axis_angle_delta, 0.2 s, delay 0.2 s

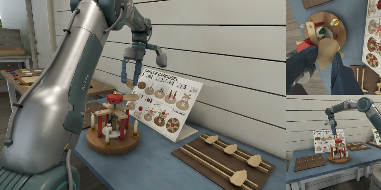R 573 138 249, -27 -6 -96, 70 -70 -15, 34. Base. Camera -73 -248 442, 84 44 -31, 48 -87 7

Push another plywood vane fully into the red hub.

position: 0.4 5.6 -3.4; rotation: 0.24 0.57 -0.79 21.1; gripper: 2.6
base: 0.0 0.0 0.0
